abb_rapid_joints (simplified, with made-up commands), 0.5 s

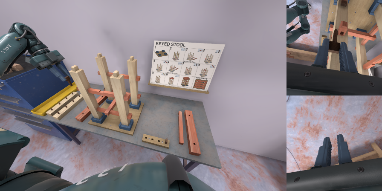R joints 82 119 -63 136 107 -101 -57, 199 -429 351, 0 -1 -100, 97 -23 0, 14. L joints 84 72 -59 59 -77 115 86, 430 523 381, 1 -45 -90, 100 1 0, 21. Torso joints 395. Base. Head 15 41. Camera 111 22 631, 73 20 -65, 26 -97 0
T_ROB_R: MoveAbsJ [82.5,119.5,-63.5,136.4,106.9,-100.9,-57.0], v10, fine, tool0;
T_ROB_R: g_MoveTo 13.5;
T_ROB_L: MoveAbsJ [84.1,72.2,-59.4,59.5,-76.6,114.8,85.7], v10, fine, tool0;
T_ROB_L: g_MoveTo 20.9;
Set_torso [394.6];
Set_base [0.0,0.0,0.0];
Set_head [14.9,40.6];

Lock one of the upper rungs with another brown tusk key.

T_ROB_R: MoveAbsJ [82.5,119.4,-63.5,136.4,106.9,-100.9,-56.9], v10, fine, tool0;
T_ROB_L: MoveAbsJ [87.0,69.0,-64.5,58.1,-75.4,112.4,86.9], v60, fine, tool0;
T_ROB_L: g_MoveTo 0.4;
Set_base [0.2,0.2,0.0];
